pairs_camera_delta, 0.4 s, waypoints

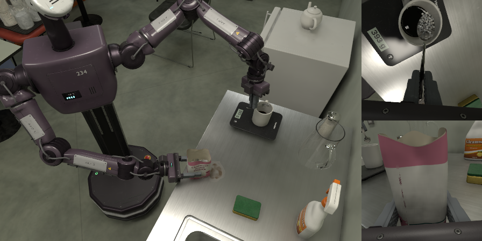R 66 187 1064, 99 -3 14, 11 78 -62, 61. L 307 -66 1102, 11 77 63, 53 49 -69, 7. Camera 1009, -4 -62 -78

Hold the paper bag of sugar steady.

R: position x=+0 y=+0 z=+0 rotation rx=+0.2 ry=+0.0 rz=+0.1 grip=-6 | L: position x=+10 y=-4 z=-3 rotation rx=-12.4 ry=-10.4 rz=-5.2 grip=-7
